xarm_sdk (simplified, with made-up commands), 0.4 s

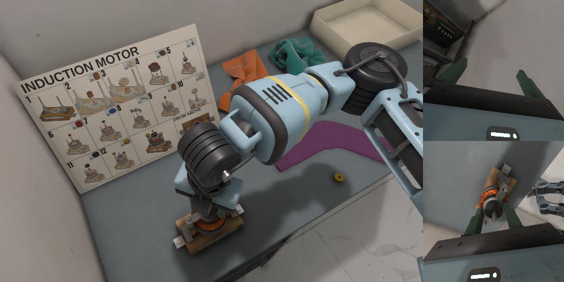R 435 -367 950, 1 1 -100, -98 21 0, 45. L 172 197 652, 63 -16 -76, 18 98 -6, 110. Base. Camera 400 -170 1507, 8 -54 -84, -99 -15 0
right.set_servo_cartesian([435.0, -367.1, 950.5, -179.8, 0.7, -102.3])
right.set_gripper_position(348)
left.set_servo_cartesian([172.1, 196.6, 651.8, -175.8, 40.2, 172.4])
left.set_gripper_position(850)
base.move(0.0, 0.0, 0.0)

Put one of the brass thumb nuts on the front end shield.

right.set_servo_cartesian([434.3, -367.2, 972.9, -179.7, 0.7, -98.7])
left.set_servo_cartesian([171.9, 196.6, 651.5, -175.7, 40.1, 172.4])
